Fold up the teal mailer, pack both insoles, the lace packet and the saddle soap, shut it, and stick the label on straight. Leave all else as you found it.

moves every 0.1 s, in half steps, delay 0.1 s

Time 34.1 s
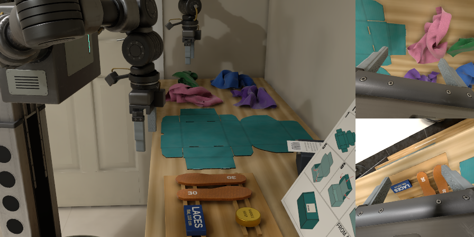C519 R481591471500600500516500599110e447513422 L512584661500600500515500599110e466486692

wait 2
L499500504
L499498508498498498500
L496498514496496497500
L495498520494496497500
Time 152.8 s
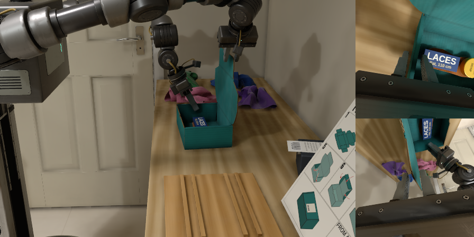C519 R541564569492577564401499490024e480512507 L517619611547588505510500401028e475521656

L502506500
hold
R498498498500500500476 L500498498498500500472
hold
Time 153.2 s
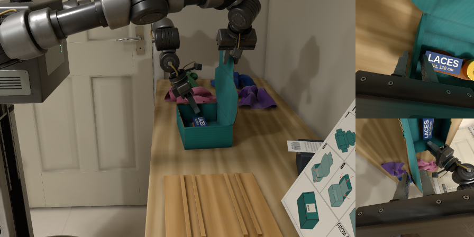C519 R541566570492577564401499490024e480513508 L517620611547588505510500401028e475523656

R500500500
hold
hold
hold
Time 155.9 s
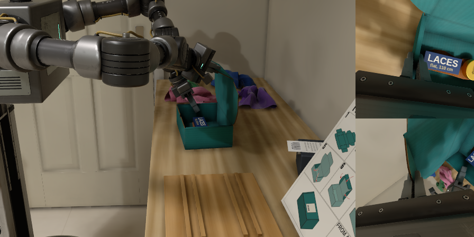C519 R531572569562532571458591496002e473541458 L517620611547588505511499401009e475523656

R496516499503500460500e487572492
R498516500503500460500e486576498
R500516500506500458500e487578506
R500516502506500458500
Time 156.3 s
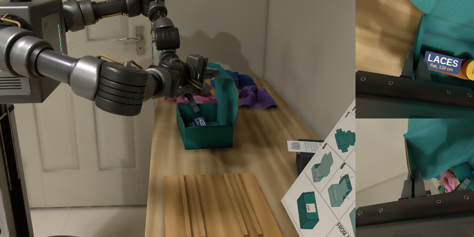C519 R531575569568511572485599498002e470555456 L517620611547588505511500401009e475523656

R502516500505502460500
R502514500503502460500
R502514500503502460500
R504514501505502460500
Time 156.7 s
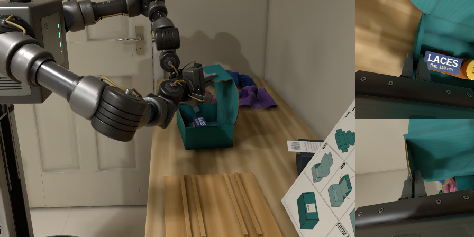C519 R531578569568489572514599501002e467570459 L518620611547588505511500401009e475523656

R506514501505502460500
R506512501505502460500
R506512503505502460500
R504510503504502468500e499528536
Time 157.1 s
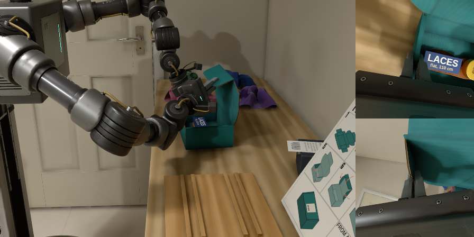C519 R532581569562467571542591505002e465581465 L518620611547588505511500401009e475523656

R504506501503502478500e500518528
R502502500502502488500
R500498500500502498500
R498494500498502514500
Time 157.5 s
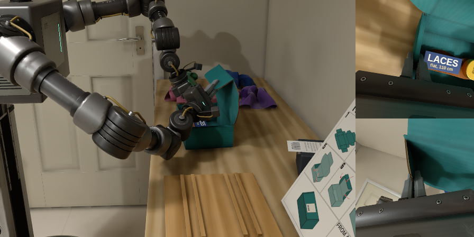C519 R532582569557458571554584506002e465586471 L518620611547588505511499401009e475523656

R496490501499500526514
R496492501499500520500
hold
hold
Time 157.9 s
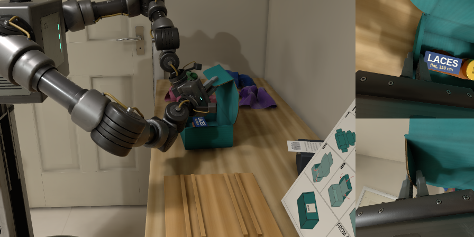C519 R531580569563467571542591505016e465582467 L517620611547588505511499401009e475523656

hold
hold
hold
R498494500497500520517
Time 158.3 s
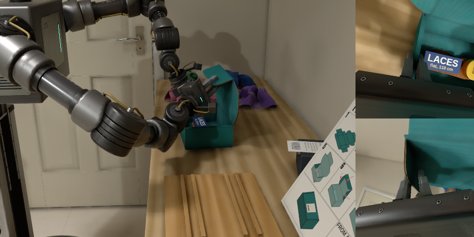C519 R532581569562467571542591505016e465582467 L517620611547588505511499401009e475523656

R496488499495500538500 L500500500500502500529
R485482488496500546500e506438452
R475482476496500548500
R467476463494500548500
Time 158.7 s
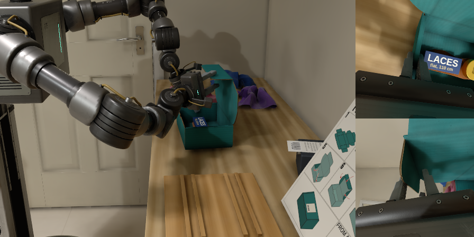C519 R529578568569486571517598502034e466575461 L517621611547588504510499401017e475523656

R459470456494498546500
R456464452492498545500
R458464450488496541500 L496492499
R476470454476490525500 L482460500502502500500
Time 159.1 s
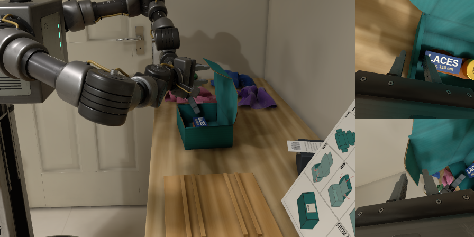C519 R521572559568513572484599497033e463557447 L517620610547588504510500400038e475523657

R495480463462482509500 L467426504502506502500
R508486469454476498500e495402493 L472408516501520506500
R514490470451474491500e497412504 L484406532503536510500
R518492474451474489500e497424506 L494410546504546515500
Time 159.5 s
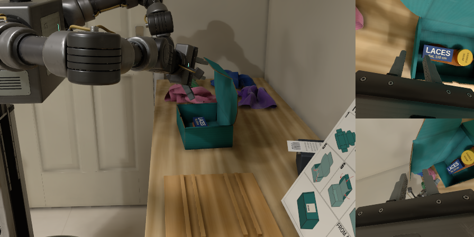C519 R520568550558536573481593469033e460535440 L512605612545589501500501400038e471513661

R518492472451474489500e500428514 L501410551504552517500
R518490470451474489500 L505412551502554516500
R516492468451474489500 L508418545502556514496
R516492468451474489500 L520432535503560510500e469470524
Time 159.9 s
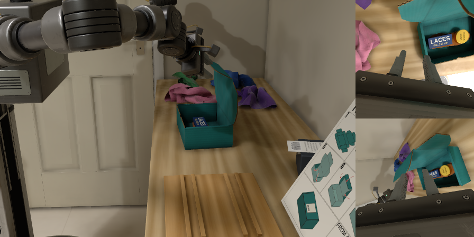C519 R524566544549556567498577436033e460520443 L512587623532594488463501407038e460502678

R519492466451474489500 L535450523503566508500e488476498
R520492468453470490500 L549470511501568504500e509490479
R524494471453466488500 L559484500500572502500e523498463
R524502483461456487500 L561492496500572500500e531500446
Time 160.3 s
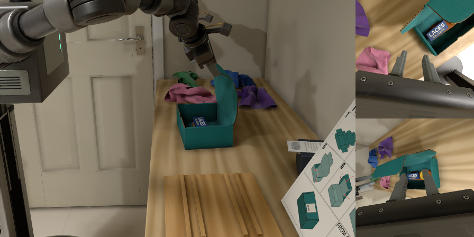C519 R528564537541574553519550416033e461507450 L520577627519595477424499435034e456498680

R525510497469444488500 L561490496498570498500e540504431
R524516503475438489500 L559490498498568500500e543514421
R523516507477436489500 L553492499500560500500e544520413
R523516507479434489500 L533496498500536498500e530516439
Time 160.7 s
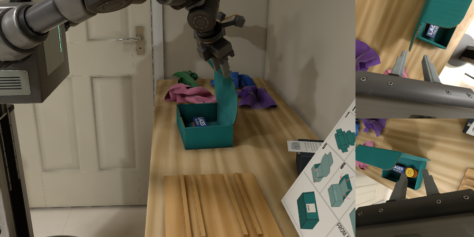C519 R533567536527582550556529422033e465502459 L533575627505595470402499479034e464499666

R523516507479434489500 L512498500500514498500
R521516509480436487500
R521516509480436487500
R524516505479436489500
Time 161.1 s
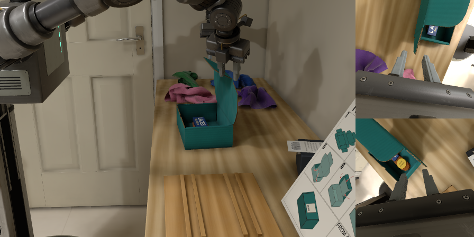C519 R538570538511588546588513455033e470500474 L535575626502595469400499490034e468501658

R526518501479436489500e525510602 L500500498
R526520503479436489500e524522606
R522518505481440489500
R514508504487462492500
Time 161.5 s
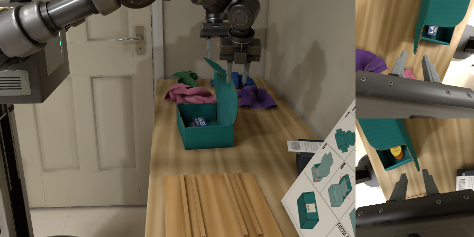C519 R543574539498594535600502499033e476501495 L536575626503595470401499490034e468501658

R504500501494486497500
R501500496
hold
hold
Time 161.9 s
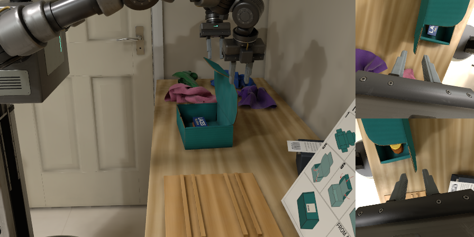C519 R544575539496595530599500510033e477503504 L535575626503595469401499490034e468501658

hold
hold
R498498502 L500500502
R498498502 L500500502
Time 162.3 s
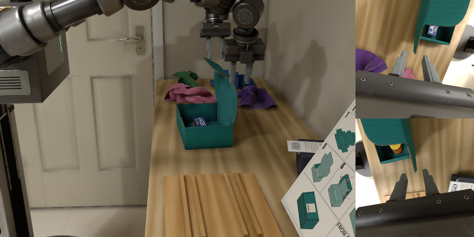C519 R544575539496595530599500510033e477503504 L535575627503595469401499490034e468501658

hold
hold
R497526508501502496500 L495514495501500496500
R492550513501506492490e508522469 L491530489501498494495
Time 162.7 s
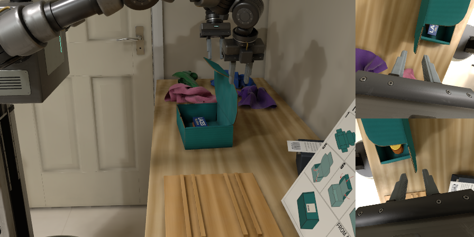C519 R544575540497595531600500510033e477503504 L536575627503595470401500490034e468501658

R492560515 L494540485501498494500
R498552516500502498466 L500542484501500496490
R500534512 L502540486
L501534490
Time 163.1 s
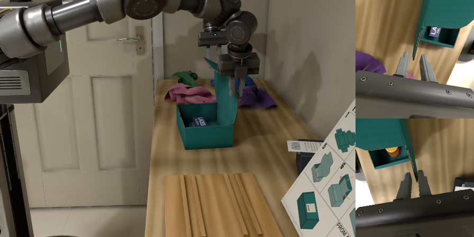C519 R543587543501595531600497507008e479508500 L535584624506595470401503489024e468504663

L499518494
L498506498
L500500500
L500500500500500500476
hold
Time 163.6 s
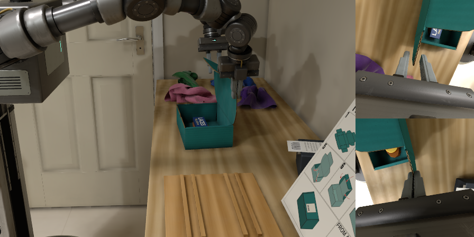C519 R543587543501595531600497507002e479509500 L535587622506595470401503489024e469507663

hold
hold
hold
hold
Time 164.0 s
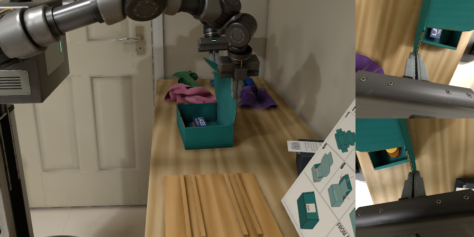C519 R543587543501595531600497507002e479509500 L535587622506595470401503489002e469507663

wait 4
R500500498 L500498498
hold
hold
hold
R496500499500510500505 L496498499498490500505
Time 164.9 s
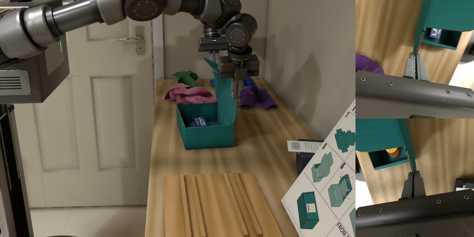C519 R543587543501595531600497507002e479509500 L535587622506595470401503489002e469507662

R492500499500522500500 L490500499498476500500
R486500500502536500500 L484500496498462500500
R480500501502546500500 L481500493496452499500
R477500503502552500500 L479500491496446499500
